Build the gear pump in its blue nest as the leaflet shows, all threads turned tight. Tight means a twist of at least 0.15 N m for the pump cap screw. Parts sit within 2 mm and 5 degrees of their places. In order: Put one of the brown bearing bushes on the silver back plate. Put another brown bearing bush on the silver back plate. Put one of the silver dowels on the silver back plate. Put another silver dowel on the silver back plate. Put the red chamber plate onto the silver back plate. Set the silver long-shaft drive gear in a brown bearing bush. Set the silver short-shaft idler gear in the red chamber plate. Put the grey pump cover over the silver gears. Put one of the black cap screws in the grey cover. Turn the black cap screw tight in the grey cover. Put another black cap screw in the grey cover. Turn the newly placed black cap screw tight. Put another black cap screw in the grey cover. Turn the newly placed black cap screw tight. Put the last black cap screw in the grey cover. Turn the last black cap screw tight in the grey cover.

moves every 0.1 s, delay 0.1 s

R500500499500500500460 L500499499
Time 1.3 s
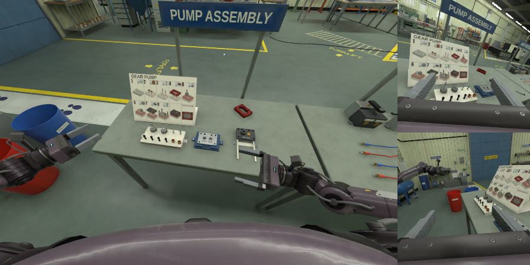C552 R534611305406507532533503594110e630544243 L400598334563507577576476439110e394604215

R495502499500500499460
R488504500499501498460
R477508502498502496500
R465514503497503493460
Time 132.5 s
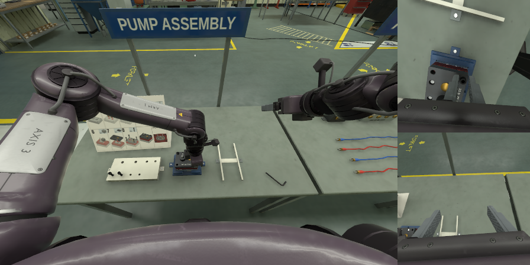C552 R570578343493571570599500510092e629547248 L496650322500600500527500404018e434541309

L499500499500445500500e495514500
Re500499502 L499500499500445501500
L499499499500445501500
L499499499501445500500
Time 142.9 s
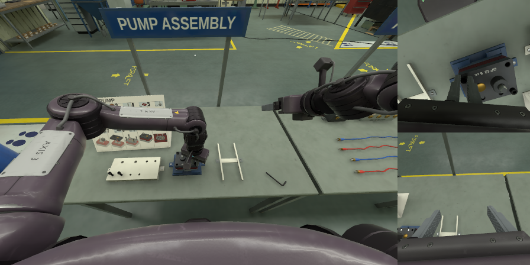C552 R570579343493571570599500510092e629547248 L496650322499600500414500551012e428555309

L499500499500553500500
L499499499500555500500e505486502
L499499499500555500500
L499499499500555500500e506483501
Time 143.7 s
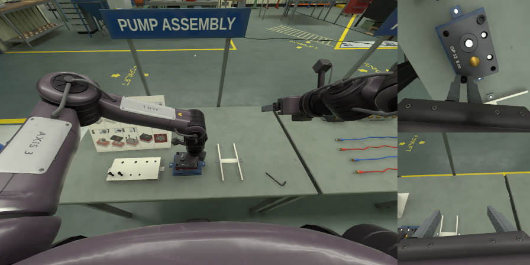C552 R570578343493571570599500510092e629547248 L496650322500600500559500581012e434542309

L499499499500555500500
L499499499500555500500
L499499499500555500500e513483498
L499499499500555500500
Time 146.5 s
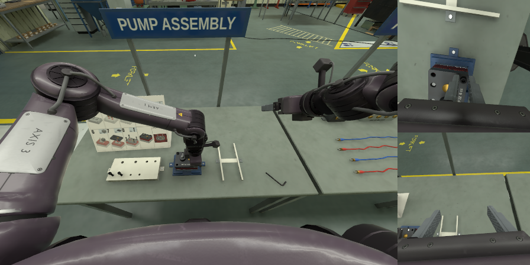C552 R570578343493571570599500510092e629547248 L496650322500600500527500404018e434541309

L499500499500446500500
L499499499500446500500
L499499498500445500500
L499500499500445500500
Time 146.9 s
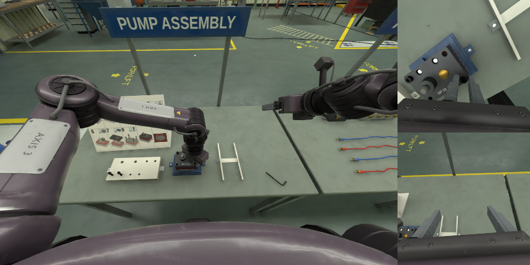C552 R570578343493571570599500510092e629547248 L496649322500600500584500446018e431546309

L499500499500445501500
L499500499500445501500e500513500
L499499499501445500500e500504500
L499499499501446500500e500502500
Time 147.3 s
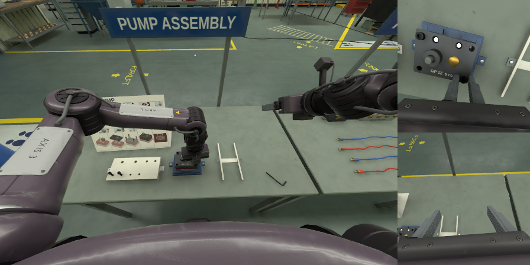C552 R570578343493571570599500510092e629547248 L496650322500600500593500537018e429553309

L499500498500446500500e503500501
L499500498500445500500e501500500
L499499499500445500500e503499501
L499499499500445500500e500501500
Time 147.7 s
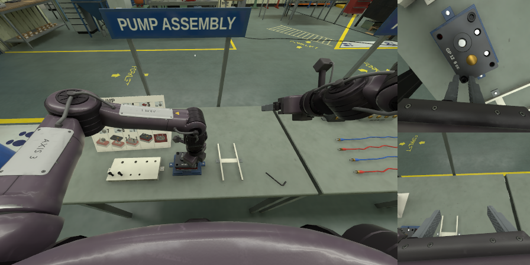C552 R570579343493571570599500510092e629547248 L496650322500600500545500589018e429554309

L499499499500445500500e503500501
L499499499501445500500e503499501
L499500499501446500500e503499501
L499500499500446500500e501502500
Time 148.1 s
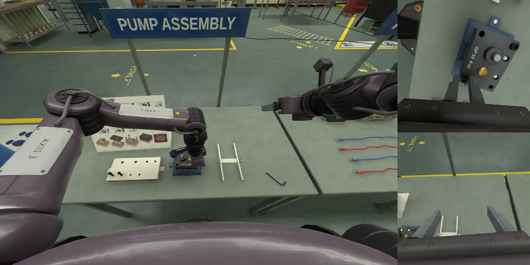C552 R570578343493571570599500510092e629547248 L495650322500600500454500589018e429553309

L499498500500445500500
L499500499500448500500
L499500498500468500500e498507499
hold
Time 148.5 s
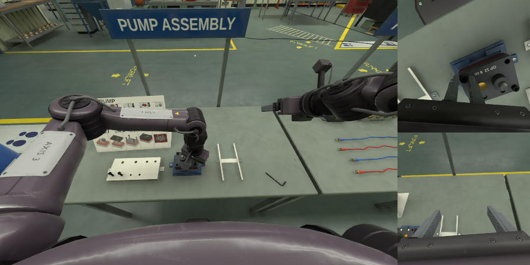C552 R570579343493571570599500510092e629547248 L496651322500600500409500542018e428557309

L499499499500499500500
hold
L499499498500500500482
hold
hold
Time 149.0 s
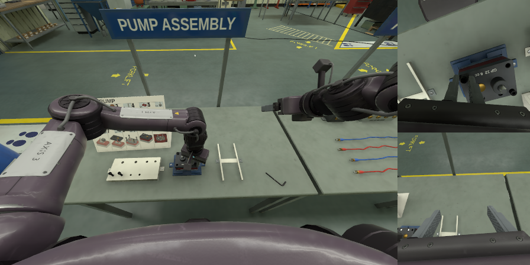C552 R570579343493571570599500510092e629547248 L496650322499600500407500538018e428557309

hold
hold
hold
L499500499500504500500
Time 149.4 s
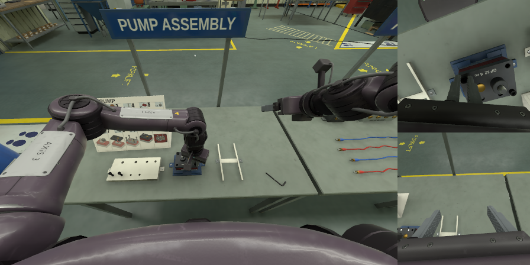C552 R570579343493571570599500510092e629547248 L495650322499600500408500538012e428557309

L499500499500524500500
L499500499500544499500
L500500499500553499500e504485501
L500500499500554500500
